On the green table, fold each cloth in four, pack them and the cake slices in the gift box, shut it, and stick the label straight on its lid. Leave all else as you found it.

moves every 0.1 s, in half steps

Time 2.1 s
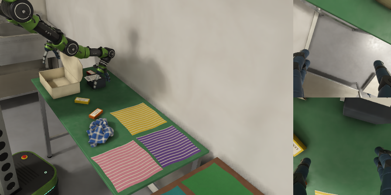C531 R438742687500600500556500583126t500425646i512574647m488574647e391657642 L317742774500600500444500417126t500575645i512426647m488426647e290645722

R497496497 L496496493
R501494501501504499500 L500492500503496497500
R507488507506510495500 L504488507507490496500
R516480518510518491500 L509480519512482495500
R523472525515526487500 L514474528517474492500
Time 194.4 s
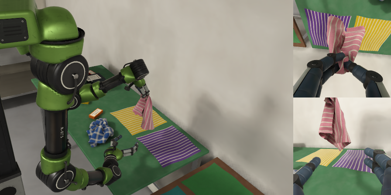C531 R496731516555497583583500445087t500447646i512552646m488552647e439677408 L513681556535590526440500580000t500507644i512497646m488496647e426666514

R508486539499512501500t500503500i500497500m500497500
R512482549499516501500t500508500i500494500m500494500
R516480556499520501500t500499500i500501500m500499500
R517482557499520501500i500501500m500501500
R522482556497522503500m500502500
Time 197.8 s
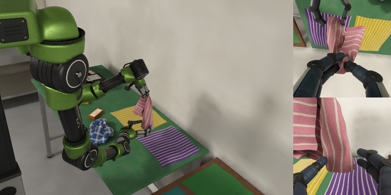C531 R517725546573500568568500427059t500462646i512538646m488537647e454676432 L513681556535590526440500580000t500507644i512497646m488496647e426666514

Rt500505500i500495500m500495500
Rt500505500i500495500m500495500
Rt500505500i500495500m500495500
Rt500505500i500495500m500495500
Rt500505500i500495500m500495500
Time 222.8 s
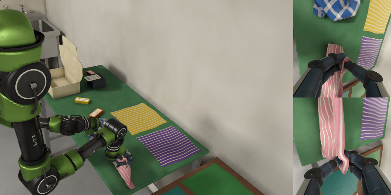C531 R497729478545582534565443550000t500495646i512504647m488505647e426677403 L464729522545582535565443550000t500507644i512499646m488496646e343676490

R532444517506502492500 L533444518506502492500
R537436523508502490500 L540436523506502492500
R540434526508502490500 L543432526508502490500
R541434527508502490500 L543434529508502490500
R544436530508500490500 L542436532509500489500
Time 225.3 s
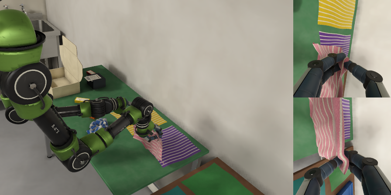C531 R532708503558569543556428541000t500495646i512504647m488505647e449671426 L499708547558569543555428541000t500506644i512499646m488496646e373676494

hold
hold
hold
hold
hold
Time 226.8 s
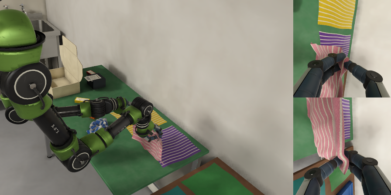C531 R532708503558569543556428541000t500495646i512504647m488505647e449671426 L499708547558569543555428541000t500506644i512499646m488496646e373676494

hold
hold
hold
hold
hold
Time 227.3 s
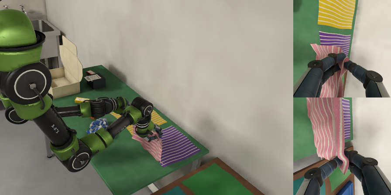C531 R532708503558569543556428541000t500495646i512504647m488505647e449671426 L499708547558569543555428541000t500506644i512499646m488496646e373676494

hold
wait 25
R493506495497500503500 L493506495497500503500
R488514492495500507500 L488514492495500507500
R478526485494500508500 L478526485492500510500
R471536480494500508500 L471536480492502510500
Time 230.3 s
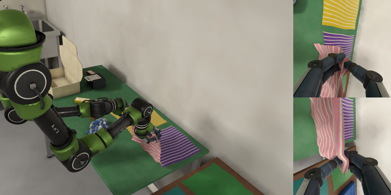C531 R530711502555572541558431543000t500495646i512504647m488505647e449671426 L497711545555572541558431543000t500507644i512499646m488496646e373677494

R464544476491500511500 L466542474491502511500
R463544474491500514500 L463544474490500512500
R462542473489500515500 L462542473489500515500
R463542471491500514500 L462542473489500515500
R463542471490500512500 L462542473491500514500
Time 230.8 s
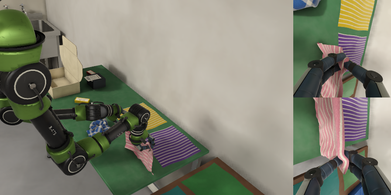C531 R522720496548580536564440547000t500495646i512504647m488505647e446673423 L490720540548580536564440548000t500507644i512499646m488496646e368677493

R462542473491500511500 L462542473491500511500
R462540473491500511500 L460542471491500511500
R460540471491500511500 L459542470491500511500
R459542470491500511500 L462540470491500511500
R460540471491500511500 L460540471492500512500
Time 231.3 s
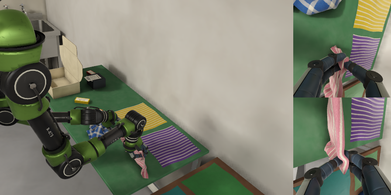C531 R515729491542585531568448551000t500495646i512504647m488505647e443674420 L482728534542585531568448551000t500507644i512499646m488496646e363677491

R460540471492500512500 L460540471492500512500
R462540470491500514500 L460540471491500514500
R462540470491500514500 L460540471490500512500
R462540470490500512500 L459540470490500512500
R459538470490500512500 L459540470490500512500
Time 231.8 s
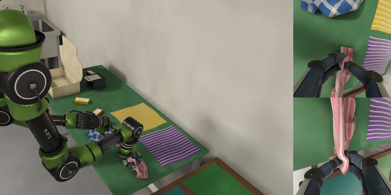C531 R506738484533591525573459554000t500495646i512504647m488505647e441675418 L473738528533591524573459555000t500507644i512499645m488496646e358677490

R459538470490500512500 L460538471491500514500
R459538470491500514500 L459538470489500515500
R460538471489500515500 L459538470489502515500
R460538471488500516500 L459538470488502516500
R460538471486500518500 L460538471486500518500
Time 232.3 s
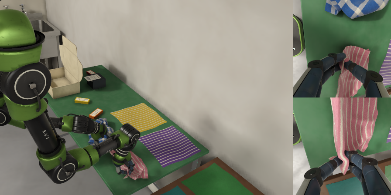C531 R497747478523596517577471557000t500495646i512504647m488505647e439676416 L465747521523596517577471557000t500507644i512499645m488496646e355677490

R459536470486500518500 L459536470485500519500
R460536468486500518500 L459536470485500519500
R464542473485500519500 L466540474486500518500
R474546480486500521500 L474546480486500518500
R484544488488500516500 L484544488488500516500
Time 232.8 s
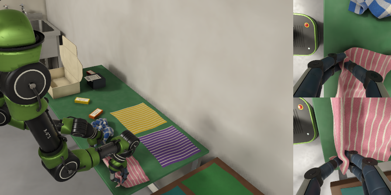C531 R490756472510599507580488559000t500495646i512504647m488505647e440675418 L457756516510599507580488559000t500507644i512499645m488496646e355677490

R492536494492500512500 L492538494491500514500
R497522497495500507500 L497522497
hold
hold
hold
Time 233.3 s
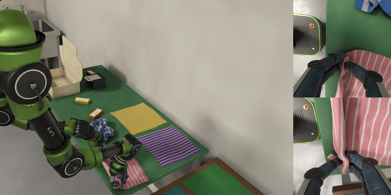C531 R489760472506600504580493559000t500495646i512504647m488505647e444674421 L457760515505600504580493559000t500507644i512499645m488496646e358677490

hold
hold
hold
hold
hold
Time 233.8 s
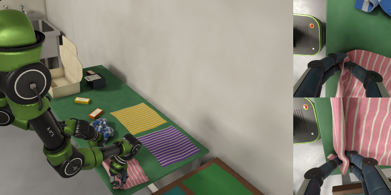C531 R489760472506600504580493559000t500495646i512504647m488505647e444674421 L457760515505600504580493559000t500507644i512499645m488496646e358677490

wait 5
Rt500525484i500482489m500478488 Lt500478487i500515491m500518490
Rt500506494i500498496m500496495 Lt500495495i500498497m500502496
Rt500483499i500518499m500517499 Lt500516501i500485501m500482500
Rt500476500i500524500m500523499 Lt500522502i500478502m500478501
Rt500473501i500525501m500525500 Lt500526503i500472502m500475502
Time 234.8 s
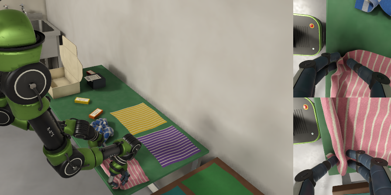C531 R489760472506600504580493559025t500479645i512521646m488520646e444674421 L457760515505600504580493559023t500522645i512484646m488480647e358677490

Rt500485501i500514501m500514500 Lt500514501i500482501m500486501
Rt500495500i500505500m500505500 Lt500505500i500491500m500494500
Lt500499500m500499500
hold
Lt500499500
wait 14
R499482499503500494500 L499484499
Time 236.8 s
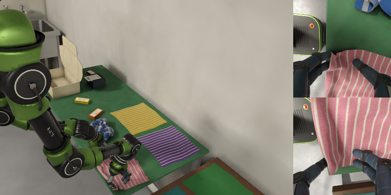C531 R489760472506600504580493559043t500469645i512529646m488529646e444674421 L457760515505600504580493559043t500530646i512471647m488471647e358677490

R496466498508500490500 L497468500
R496446498512500484500 L497446500499496499500
R494436497514500479500 L497434500499490499500
R499442499514500479500 L500438503499476496500
R503454500512500484500 L501450507500466494500
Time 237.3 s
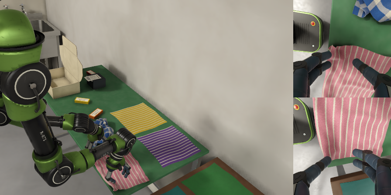C531 R489750472517598512579480558043t500469645i512529646m488529646e436676413 L457750515506600504577493564043t500530646i512471647m488471647e356677490

R510468502510500488500 L504460513502458493500
R515472505508500490500 L506464516500454492500
R515474505508500490500 L509466519500454492500
R515474505508500490500 L508466520499454493500
R513476505508500490500 L506468519499454493500
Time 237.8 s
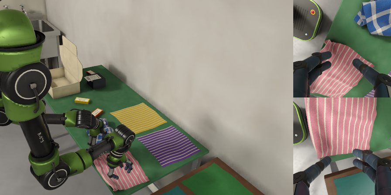C531 R493743473525595519576469557043t500469645i512529646m488529646e433677410 L458741519511599506549489587043t500530646i512471647m488471647e358677490

R513478505506500492500 L506472516499452493500
R511482503505500493500 L506476513499452493500
R510484505 L506480513497454494500
R508484503502500496500 L508480515496454493500
R508484503502500496500 L509480513496454493500
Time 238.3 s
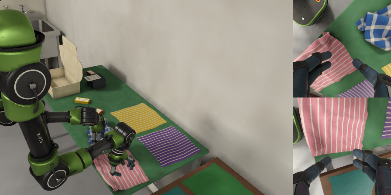C531 R496739474529593521575464556043t500469645i512529646m488529646e433677410 L460736523514599508516489598043t500530646i512471647m488471647e363677491

R508486503502500496500 L508482515496454493500
R507486502503500497500 L506482513496454493500
R508486503503500497500 L506484513496454493500
R508486503504500496500 L508484512496454493500
R508486503 L508484512496454493500
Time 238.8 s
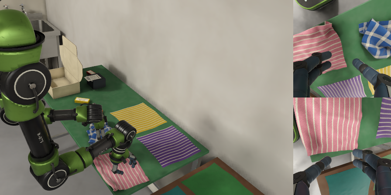C531 R498737475531592523574461555043t500469645i512529646m488529646e433677410 L462733526516598511482492598043t500530646i512471647m488471647e370677492

R507488502502500496500 L508486512496454493500
R507488502502500496500 L507488510495454491500
R507488505 L507490510495454491500
R507488505 L507490510493456490500
R508488503501500499500 L504492510495456488500
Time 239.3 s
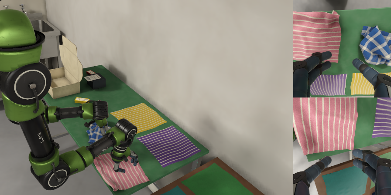C531 R500734476533591524573459555043t500469645i512529646m488529646e433677410 L464731528519597513450499587043t500530646i512471647m488471647e376676493

R508488503 L505492509495456488500
R508488503503500497500 L504492507495454488500
R508490503 L504494507493454490500
R507492502 L504494507493454490500
R508492503500500497500 L504494507492456488500
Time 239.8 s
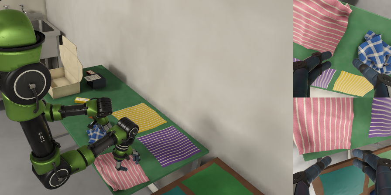C531 R502732477534591525573458554043t500469645i512529646m488529646e434677411 L466730530522596515424507565043t500530646i512471647m488471647e381675494

R508492503 L504494507494456487500
R508494503 L505496506494456487500
R506496503501500499500 L504498504494456487500
R507498505 L504498504494456487500
R508498506 L506498503492456485500
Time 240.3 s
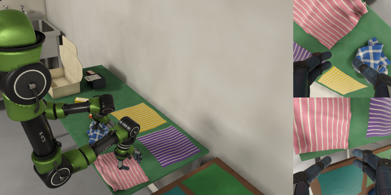C531 R504732478535590526572457554043t500469645i512529646m488529646e435677412 L467729531526595519409518537043t500530646i512471647m488471647e384674496

R508498506 L507498502491456484500
R510498508 L507500502491456484500
R507498507 L506500500491458484500
R507498507 L506500500492458483500
R504498504 L504498499492458483500
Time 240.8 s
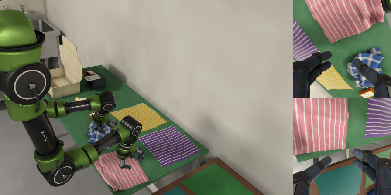C531 R506732479535590526572457554043t500469645i512529646m488529646e437676414 L469729532531592522405531505043t500530646i512471647m488471647e385674497

R504498504 L503498497491458484500
R503498503 L502500496488458484500
R503498503 L502502496487458485500
R503498503 L500504497487456485500
R503498503 L499506496487456485500
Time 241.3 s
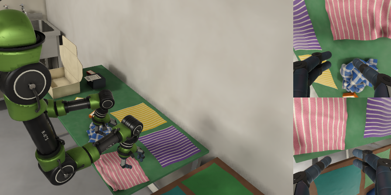C531 R507732480535590526572456554043t500469645i512529646m488529646e438676414 L470730531534591525412540473043t500530646i512471647m488471647e384674498

L499508496487458485500
R500500500 L499508496485460487500
R500500500 L499506496486466488500
L499506496491472490500
hold
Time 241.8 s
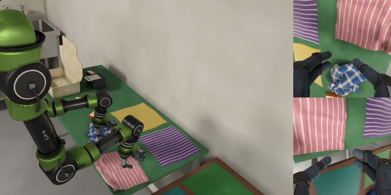C531 R508732481535590526572456554043t500469645i512529646m488529646e439676415 L470732531535590526427544448043t500530646i512471647m488471647e381675498

L499500499497492497500
hold
hold
hold
R493508495499500501500 L499508496499500501500
R490518492497502506500 L499520493497500506500
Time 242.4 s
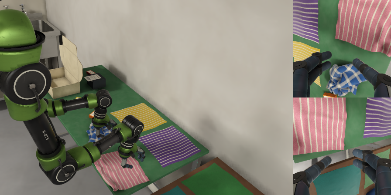C531 R507732480535590526572457554043t500469645i512529646m488529646e439676415 L470732530535590526428543446043t500530646i512471647m488471647e381675498

R484534488495504510500 L499536487492502510500
R481546485494506514500 L501546483491502514500
R480554484491506517500 L501554480488502516500
R480558484489508518500 L501556480486502518500
R478558485489508521500 L499558482486502521500
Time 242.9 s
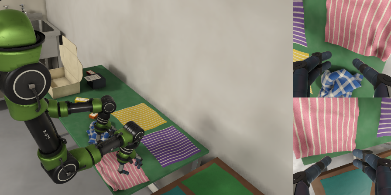C531 R504740478528594521577465553043t500469645i512529646m488529646e440675416 L470741528527594520424534444043t500530646i512471647m488471647e388673500

R478558485488510522500 L501558483485502522500
R479558486488510522500 L499558484485502522500
R481558488486508521500 L499558487485504519500
R485558489486508521500 L498558491485504519500
R489556494486508521500 L497556494485502519500
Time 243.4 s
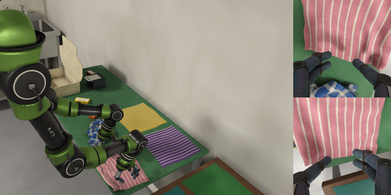C531 R500755475513599509585485550043t500469645i512529646m488529646e446673422 L470755524511599508419514443043t500530646i512471647m488471647e401667504

R493546495488506519500 L497546497488502516500
R497534497491504514500 L497534497491500511500
R499520499494502508500 L496518498
hold
hold
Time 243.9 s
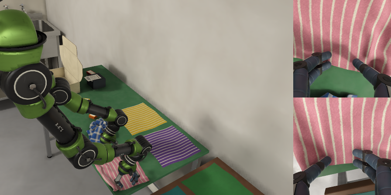C531 R499762474503600502588496548043t500469645i512529646m488529646e454669428 L470762524503600502418504443042t500530646i512471647m488471647e414658509

Rt500502500i500498500m500499500
Rt500505499i500496499m500496499
R497498500t500508498i500494499m500494499
Rt500506499
Rt500496501i500503501m500503501
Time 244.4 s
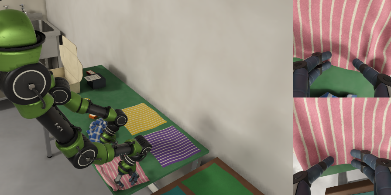C531 R499762474503600502588496548033t500475644i512525646m488525645e454669428 L470762524504600502418504443042t500530646i512471647m488471647e414658509

Rt500494502
R499500499 L496500498
R499502499 L496502498
R499504499 L497504500
R497506500
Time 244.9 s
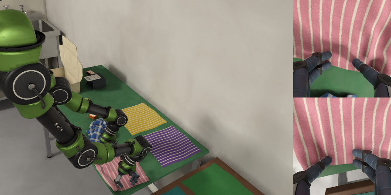C531 R499762474503600502588496548041t500471645i512529647m488529646e454669428 L470762524503600502418504443042t500530645i512471647m488471647e415657510

hold
Rt500499500 Lt500501500
R500504500 L497502500
Rt500498501
hold
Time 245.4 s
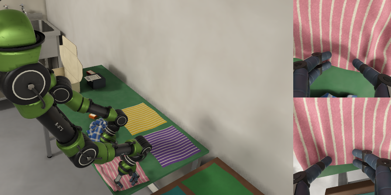C531 R499763474503600502588497548042t500470645i512529647m488529646e455669429 L470763524503600502418504443042t500530645i512471647m488471647e416656510

Lt500501501
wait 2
Rt500505500i500495500m500495500 Lt500496501i500505500m500506500
Lt500495500
R497504500i500495500 Lt500495500i500505500m500506500
Rt500505500i500495500m500495500 Lt500495500i500505500m500506500
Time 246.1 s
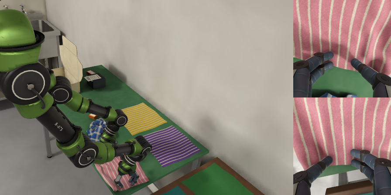C531 R499763474502600502588497548036t500472645i512525647m488525646e455669429 L470763523503600502418503443035t500526645i512474647m488475647e416656510

Rt500505500i500495500m500495500 Lt500495500i500505500m500506500
R500502500t500505500i500495500 Lt500495500i500505500m500506500
Rt500505500i500495500m500495500 Lt500496500i500505500m500506499
R500504500t500505500i500495500m500495500 Lt500496500i500505500m500506499
Rt500505500i500495500 Lt500496501i500505500m500506500
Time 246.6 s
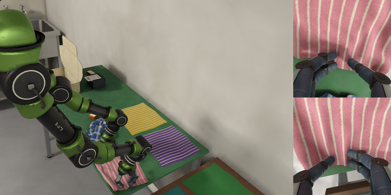C531 R499763474503600502588497548024t500477645i512518647m488518646e455669429 L470763524503600502418504443019t500519645i512482647m488484646e416656510

Ri500495500m500495500 Li500505500
Rt500504500i500495500m500495500 L499502499t500496500i500505500m500504500
R500502500t500504500i500495500m500495500 Lt500495500i500505500m500505500
Rt500504500i500494500m500495500 Li500505500m500505500
Rt500504500i500494500m500495500 Lt500496501i500505500m500505500
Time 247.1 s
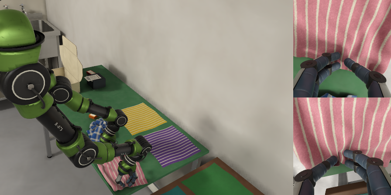C531 R499763474503600502588497548012t500482645i512511647m488512647e455669429 L470763524503600502418504443005t500512645i512489647m488491647e416656510

R499504499t500504500i500494500m500495500 L497502500t500496501i500505500m500505500
Rt500504500i500494499m500495500 Lt500496501i500505500m500505500
Rt500504500i500494500m500495500 Lt500496500i500505500m500506500
Rt500504500i500494500m500495500 Lt500495500i500506500
Rt500504500m500495500 Lt500499499i500506499m500505499
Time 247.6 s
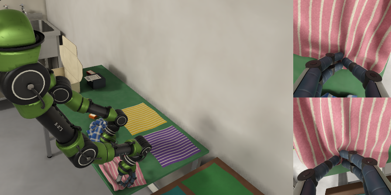C531 R499763474503600502588496548001t500486645i512503647m488505647e455669429 L470762524504600502418504443000t500508646i512494647m488495648e416656510

Rt500505500m500495500 Lt500488494i500509495m500510495
R499504499t500506500 L496502498t500477487i500517490m500519490
Lt500470481i500523486m500524486
R499504499t500507499 L497500500t500473483
R500504500t500512494i500490495m500490495 Li500522488m500520488
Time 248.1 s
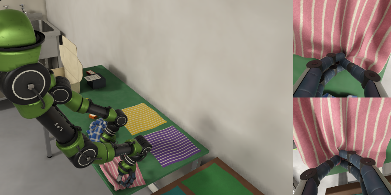C531 R499762474503600502588497548000t500488647i512502648m488502648e455669429 L470763524504600502418504443000t500503644i512497646m488501645e416657510

R500502500t500523488i500482490m500482490 L497502500
Rt500530481i500475485m500476485 L499502499
R499502499 Lt500476484
Rt500526484i500480488m500478487
R499502499
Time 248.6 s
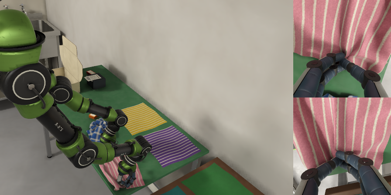C531 R499763474503600502588496548000t500493644i512496645m488500646e455669429 L470763524504600502418504443000t500503643i512497646m488502645e416656510

Ri500483489
R499504499
hold
L496500498
hold
L496502498
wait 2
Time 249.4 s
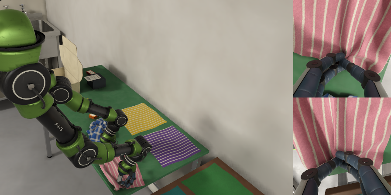C531 R499763474503600502588496548000t500493644i512496645m488500646e455669429 L470763524504600502418504443000t500502643i512497646m488502645e416656510

R497504500
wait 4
L496500498
R499502499
L496502498
hold
